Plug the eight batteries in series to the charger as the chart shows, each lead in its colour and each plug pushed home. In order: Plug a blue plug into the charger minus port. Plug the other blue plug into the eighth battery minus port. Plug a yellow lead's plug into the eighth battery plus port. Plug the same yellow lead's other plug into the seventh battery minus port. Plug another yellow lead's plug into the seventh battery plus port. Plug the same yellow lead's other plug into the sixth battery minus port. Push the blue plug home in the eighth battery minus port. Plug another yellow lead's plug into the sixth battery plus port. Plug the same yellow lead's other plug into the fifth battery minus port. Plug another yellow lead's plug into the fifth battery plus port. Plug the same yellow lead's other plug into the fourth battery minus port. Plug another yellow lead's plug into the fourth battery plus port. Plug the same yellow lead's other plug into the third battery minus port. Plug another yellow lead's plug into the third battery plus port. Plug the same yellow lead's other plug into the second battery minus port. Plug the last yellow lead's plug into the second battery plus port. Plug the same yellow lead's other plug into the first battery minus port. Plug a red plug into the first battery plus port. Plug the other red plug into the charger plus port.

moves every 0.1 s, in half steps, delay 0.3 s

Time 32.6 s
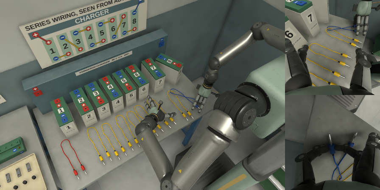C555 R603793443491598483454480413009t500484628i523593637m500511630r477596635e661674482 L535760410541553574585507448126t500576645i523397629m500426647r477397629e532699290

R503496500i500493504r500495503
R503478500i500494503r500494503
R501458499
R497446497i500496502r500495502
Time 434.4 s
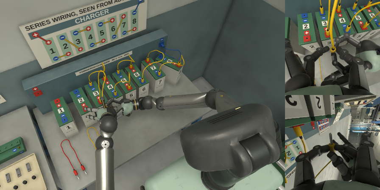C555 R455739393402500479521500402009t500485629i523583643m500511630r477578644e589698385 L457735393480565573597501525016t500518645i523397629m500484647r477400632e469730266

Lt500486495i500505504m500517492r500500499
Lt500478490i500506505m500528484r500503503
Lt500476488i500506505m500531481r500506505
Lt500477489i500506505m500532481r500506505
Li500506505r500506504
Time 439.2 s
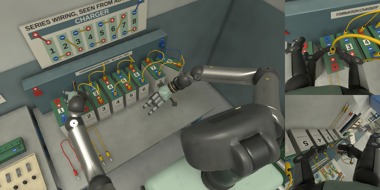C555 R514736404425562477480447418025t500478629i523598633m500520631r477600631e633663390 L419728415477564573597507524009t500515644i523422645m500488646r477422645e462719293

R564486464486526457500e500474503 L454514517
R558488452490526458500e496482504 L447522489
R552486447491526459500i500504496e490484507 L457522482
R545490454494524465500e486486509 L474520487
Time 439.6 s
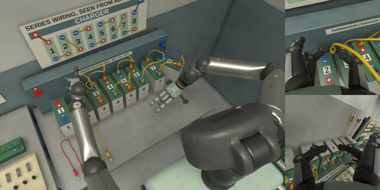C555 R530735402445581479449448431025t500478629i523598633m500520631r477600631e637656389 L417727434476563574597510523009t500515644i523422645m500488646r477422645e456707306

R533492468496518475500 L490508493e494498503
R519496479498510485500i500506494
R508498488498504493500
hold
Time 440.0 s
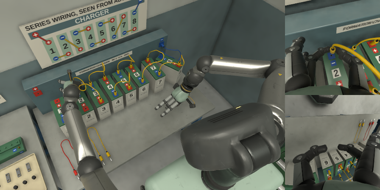C555 R543733392468593483423464448025t500478629i523598633m500520631r477600631e637652389 L407732432476563574597510523009t500515644i523422645m500488646r477422645e453705305

Ri500504496
hold
hold
hold
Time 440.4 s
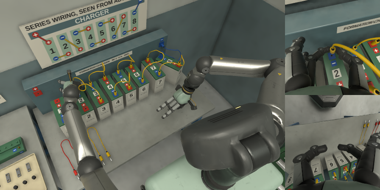C555 R545733390472594483419467451025t500478629i523599632m500520631r477600631e637652390 L407732432475563574597510524009t500515644i523422645m500488646r477422645e453706305

R498498496 L498500496
Ri500504496
R497498497 L498498496
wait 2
Ri500504496 L498512493497500500500
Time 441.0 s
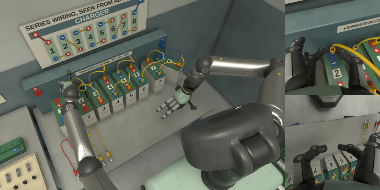C555 R545733390472594483419467451025t500478629i523598633m500520631r477600631e637652390 L407733432475563574597510524009t500515644i523422645m500488646r477422645e453706305

L497524492
L498528493497502500500
L498524496
Ri500504496 L498524496
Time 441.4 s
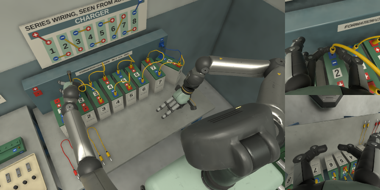C555 R545733390472594483419467451025t500478629i523598633m500520631r477600631e636652390 L407735431475564573597511523009t500515644i523422645m500488646r477422645e452706305

L498526496
L497530494
L496532496
Ri500504496 L497538494
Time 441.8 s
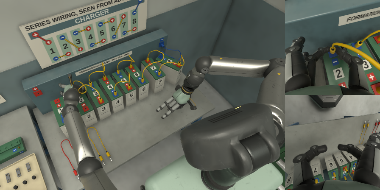C555 R545733390472594483419467451025t500478629i523598633m500520631r477600631e636652390 L406741431476565573597511522009t500515644i523422645m500488646r477422645e453706304

L498536496
L498534493
hold
hold
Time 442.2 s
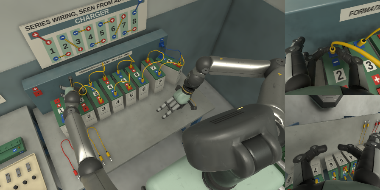C555 R545733390471594483419467451025t500478629i523598634m500520631r477600631e636652390 L406745431476563573597511522009t500515644i523422645m500488646r477422645e453706305

Ri500504496
Lt500484493m500525487
L498508496t500494498m500509497
L500502497t500501500m500500501
L500502497m500499500
Ri500504497 L500500494t500501500
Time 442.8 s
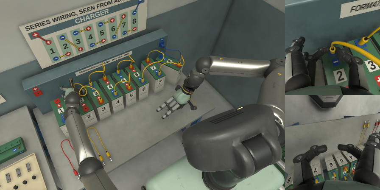C555 R545733390471594483419467451025t500478629i523597634m500520631r477600631e636652390 L406746431476564573597511522010t500515644i523422645m500488646r477422645e453707305

L504486481t500501500m500500499
L510470466
Ri500504496 L510460454t500504500i500498499m500496500r500498499
L502458448t500509500i500488494m500491500r500488494e494522465
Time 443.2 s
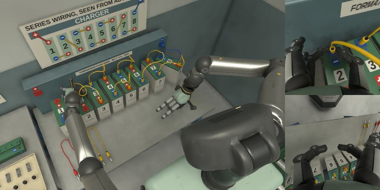C555 R545733390472594483419467451025t500478629i523598634m500520631r477600631e636652390 L406746430476565572597511522014t500517644i523422645m500485647r477422645e453707305

Ri500504497 L479462443503504500500t500509500i500486492m500490500r500483491
L456468432504510498500i500486492
L453476413504514498500i500487491r500487491
Ri500501499 L469482395506516497500i500490492m500498500r500492493
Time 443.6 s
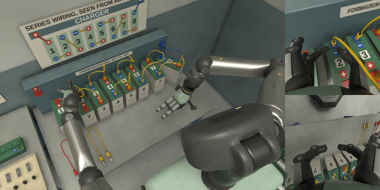C555 R545733390471594483419467451025t500478629i523599632m500520631r477600631e636652390 L407738421476564573597511522023t500522644i523417642m500481646r477416642e454713297

L503498385506516497500i500491493r500494495
R501498496 L532510386506516497500r500495496
L548516389506514497500e528540422
Re493494505 L548512392506516497500
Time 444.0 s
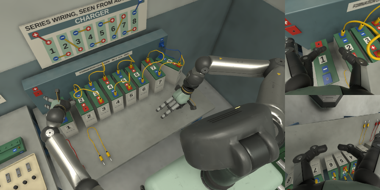C555 R544733390472594483419467451025t500478629i523603629m500520631r477600631e636652390 L399734402484562577599509513033t500526644i523402633m500476646r477402633e452717287

L526492404507518498500
L497464424510522498500r500499499e448488438
L469444469508520497500e398460454
L448432506507516495500e382434478
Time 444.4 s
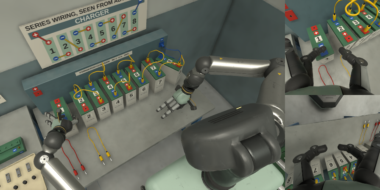C555 R545733390471594483419467451025t500478629i523602629m500520631r477600631e636651390 L409735376494557582600508501034t500527644i523397629m500475646r477399630e458725267

L450440519504510496500e405432494
L465460514503506497500r500498498e439450498
L486478506e470474500
hold
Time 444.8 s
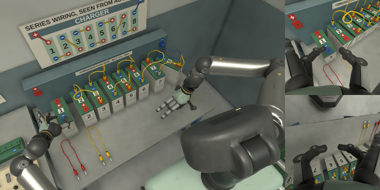C555 R544733390472594483419467451025t500478629i523602629m500520631r477600631e636652390 L401725374504554584599507491034t500527644i523397629m500475646r477399631e441718260

L501496499
hold
B500501500
B504509500
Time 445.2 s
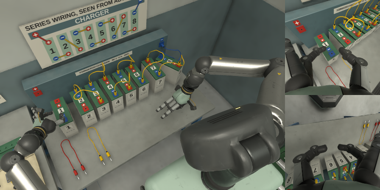C555 R545733390472594483419467451025t500478629i523602629m500520631r477600631e636652390 L398721375506553585599506490034t500527644i523397629m500475646r477399631e433711260

B511523500
B517536500
B520542501
B520541501
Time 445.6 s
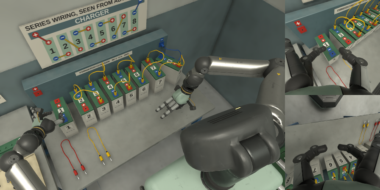C555 R543733390471594483420466451025t500478629i523602629m500520631r477600631e635652390 L397720375505553585599506490034t500527644i523397629m500475646r477399631e432711260

B515532501
B508517500
hold
hold
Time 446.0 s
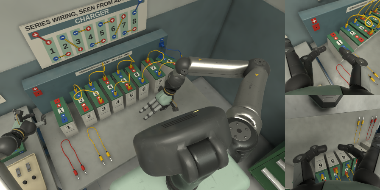C555 R521733388472594483419467451025t500478629i523602629m500520631r477600631e616652389 L374722373506553585599505490034t500527644i523397629m500475646r477399631e414711258

L508496500
L494504497500500500500
hold
hold
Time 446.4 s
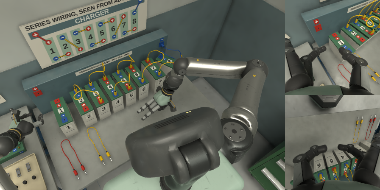C555 R521733388471594483420466451025t500478629i523602629m500520631r477600631e612651387 L375720373506553585599506490034t500527644i523397629m500475646r477399631e409712257

hold
hold
hold
R484510488
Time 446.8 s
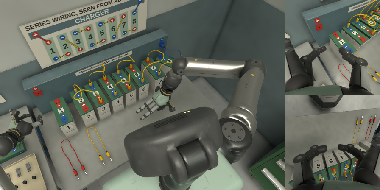C555 R519733388472594483419467451025t500478629i523602629m500520631r477600631e612652388 L373722373506553585599506490034t500527644i523397629m500475646r477399631e409711257

R462524476501500499500
R442536463503500497500
R427544455504498496500
R417552448504498496500
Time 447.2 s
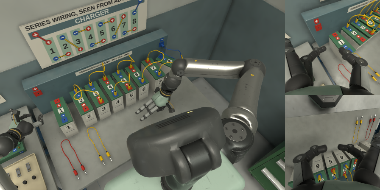C555 R518734386472594483419467451025t500478629i523602629m500520631r477600631e610652389 L374721373506553585599506490034t500527644i523397629m500475646r477399631e409712257

R413556444504500496500e389534528
R414556442504500496500
R413556444504498496500
R411556443503498497500
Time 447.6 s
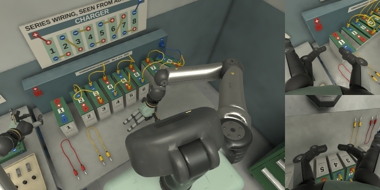C555 R502745376475596484419471450025t500478629i523602629m500520631r477600631e593658395 L374721373506553585599506490034t500527644i523397629m500475646r477399631e409712257

R411556443503500497500
R414556442504500496500
R416554444506500497500
R414554445504498498500e389534460
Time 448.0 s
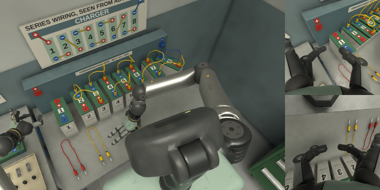C555 R482757364479597486418475448025t500478629i523602629m500520631r477600631e568667397 L374721373506553585599506490034t500527644i523397629m500475646r477399631e409712257

R420558448503498497500e395530455
R442564463503500497500
R468570476
R490560490501500501500
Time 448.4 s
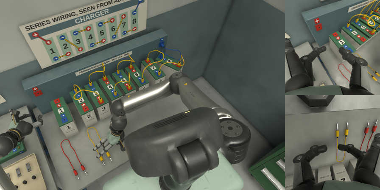C555 R463770353482598488418479447025t500478629i523602629m500520631r477600631e543676391 L373721372506553585599506490034t500527644i523397629m500475646r477399631e409712257

R501544499
R501522501
R501506501
hold
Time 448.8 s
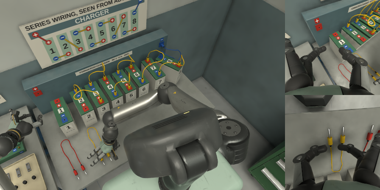C555 R456785348484598489418481447025t500478629i523602629m500520631r477600631e531685382 L374721372506553585599506490034t500527644i523397629m500475646r477399631e409712257

hold
hold
hold
R506498500
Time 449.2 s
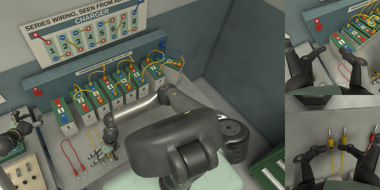C555 R456786348483598490418480447025t500478629i523602629m500520631r477600631e531685382 L373721372506553585599506490034t500527644i523397629m500475646r477399631e409712257

R507498501
hold
hold
hold
R500512497
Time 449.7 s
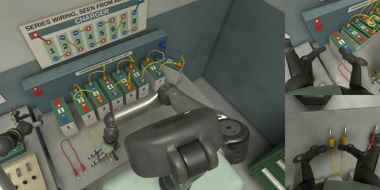C555 R457786349483598490418480447025t500478629i523602629m500520631r477600631e532685382 L373721372506553585599506490034t500527644i523397629m500475646r477399631e409712257

R498524496
R501528496
R500524497
R500520497
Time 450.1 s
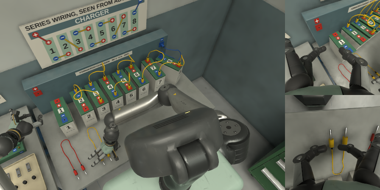C555 R457788348483598490418480447025t500478629i523602629m500520631r477600631e532686382 L373721372506553585599506490034t500527644i523397629m500475646r477399631e409712257

R501518499
R503510500
hold
hold
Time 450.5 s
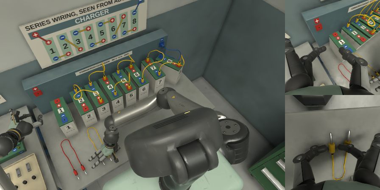C555 R456793348483598490418480447025t500478629i523602629m500520631r477600631e531689379 L373721372506553585599506490034t500527644i523397629m500475646r477399631e409712257

R503502500
R503498500t500500501m500498500r500502498
Rt500504501m500495500
hold
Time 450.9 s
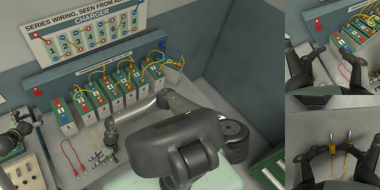C555 R456793348484598490417481447024t500478628i523602629m500520631r477600631e530689379 L374721372506553585599506490034t500527644i523397629m500475646r477399631e409712257

Rt500504501m500495500
Rt500503500m500495500
Rt500503500m500495500
Rt500503500m500495500
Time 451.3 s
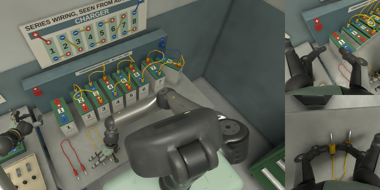C555 R456793348484598490418481447017t500481629i523602629m500516631r477600632e531689379 L373721373506553585599506490034t500527644i523397629m500475646r477399631e409712257

Rt500500499m500498499
Rt500503497i500496503m500493495r500501499
Rt500506496i500494505m500487492r500498502
Rt500508495i500494505m500486491r500494504
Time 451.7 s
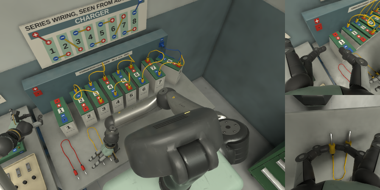C555 R456793348483598490418480447012t500483629i523602629m500513631r477600632e531689379 L373721372506553585599506490034t500527644i523397629m500475646r477399631e409712257

Rt500509496i500494505m500486493r500493505
Ri500494505r500494505
Ri500493505r500493504
Ri500493504r500493504
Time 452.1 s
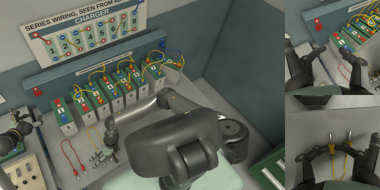C555 R456793348483598490418480447009t500484628i523597634m500511629r477595635e531689379 L373721372506553585599506490034t500527644i523397629m500475646r477399631e409712257

Ri500495503r500494504
R501494499i500494503r500493504
R501476499i500493504r500494503
R503456500r500497502e499476513 L506500497
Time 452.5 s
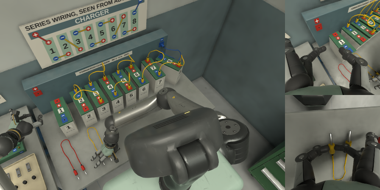C555 R456793348483598490418480447009t500484628i523589640m500511630r477587641e531689379 L373721372506553585599506490034t500527644i523397629m500475646r477399631e409712257

R503442500i500494503r500497501e501468517 L521508492
R503432497499500501500e508468521 L540520486500498500500
R506418497496500504500r500499500e518466528 L559534481500496500500
R508406497495502509500i500498501r500498501e530460533 L571542476500494500500
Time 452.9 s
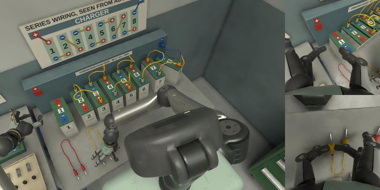C555 R456787348483598490418480447009t500484628i523582643m500511630r477582644e531686381 L374722372506553585599506490034t500527644i523397629m500475646r477399631e409712257

R511396497492502512500 L577546473499494501500
R510392495492500512500 L580548473500496503500
R508390497492500512500 L580550473501496501500
R507390495492502512500 L578550471500494500500
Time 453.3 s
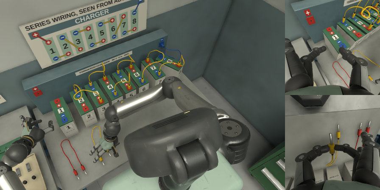C555 R457766347477596486418473449009t500484628i523579645m500511630r477579645e538677389 L389731367502553585600506493034t500527644i523397629m500475646r477399631e422721248

R510392495492502512500e529452522 L578548471500494500500
R510390495492500512500 L581550471500496500500
R510390495492500512500 L578550471500496500500
R510390495492500512500 L578550471500494500500
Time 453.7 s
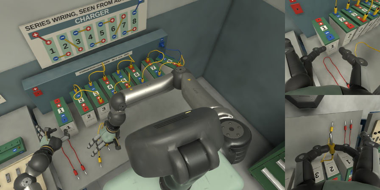C555 R458745347469593482421464451009t500484628i523578645m500511630r477578645e544670393 L403741362499553585600506497034t500527644i523397629m500475646r477399631e435727240

R508396497493500510500 L580548473501494501500
R506400497493502510500 L581548471501494501500
R506414497493502507500 L580550470
R504428498e509444505 L575550472500496500500
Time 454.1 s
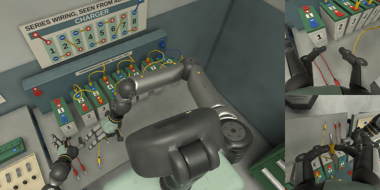C555 R460721346461589477424455453009t500484628i523578645m500511630r477578645e551660397 L420751355497553585600506500034t500527644i523397629m500475646r477399631e455730230

R501436499e504432504 L574548473500494500500
R500438497e501440501 L571544473500494500500
R501442496e501450499 L556534478
R501440499e506442497 L540524486501498501500
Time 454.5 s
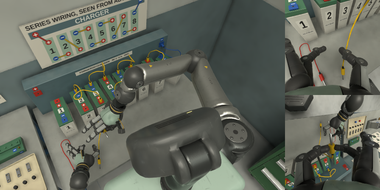C555 R461703346457587474426450456009t500484628i523578645m500511630r477578645e555650399 L437762350494553585600506503034t500527644i523397629m500475646r477399631e476728221

R499448504e508450497 L521514492
R499460510e508466497 L508504497500498500500
R498488520
R498508526
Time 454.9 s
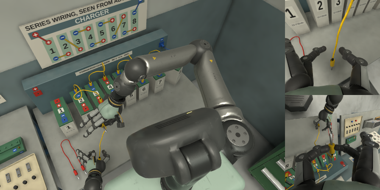C555 R461691346457587474426450456009t500484628i523578645m500511630r477578645e555637398 L447769346491553585600507506034t500527644i523397629m500475646r477399631e489723217

R501512517
hold
hold
hold
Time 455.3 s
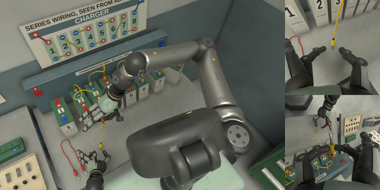C555 R460689350458587474425450456009t500484628i523578645m500511630r477578645e557634398 L448769346491553584600507507034t500527644i523397629m500475646r477399631e491723217

hold
hold
R499500499 L501500501
R497500497
